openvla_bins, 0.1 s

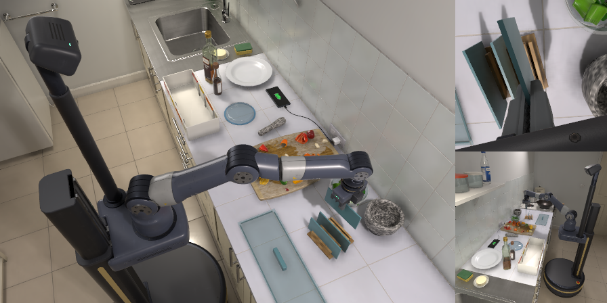R 394 184 1210, 5 64 77, 82 -46 33, 3. Base. Camera 1226, -4 -64 -77

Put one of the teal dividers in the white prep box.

115 115 133 128 121 120 0 128 128 128
